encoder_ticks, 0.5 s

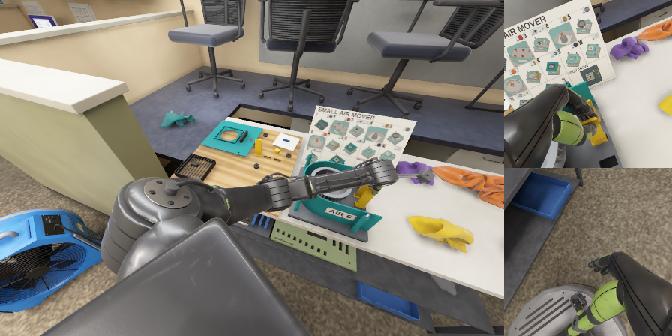R joints -31 14 1 63 85 -17 0, 141 -260 500, 16 70 -69, 54 -65 -53, 96, tips 15 -12 123, 21 106 124, 4 106 125, -13 107 122, -28 104 102. L joints 51 5 -42 65 7 -72 73, 671 62 898, 18 -28 -94, -86 -50 -1, 2, tips 15 -38 124, 23 -54 125, 6 -55 125, -10 -43 56, -22 -42 51. Torso joints 455. Base. Head 50 47. Camera 73 60 1425, 44 53 -73, 77 -64 0
1697,2204,2054,2762,3015,1852,2048,96,15,-12,123,21,106,124,4,106,125,-13,107,122,-28,104,102,2628,2108,1572,2790,2129,1231,2883,2,15,-38,124,23,-54,125,6,-55,125,-10,-43,56,-22,-42,51,455,0,0,2048,2620,2578

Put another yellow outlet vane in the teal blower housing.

1697,2204,2054,2762,3015,1852,2047,96,15,-12,123,21,106,124,4,106,125,-13,107,122,-28,104,102,2614,2117,1573,2802,2123,1253,2888,0,16,-48,121,22,-49,124,5,-49,122,-11,-42,56,-22,-42,51,455,0,0,2048,2620,2578
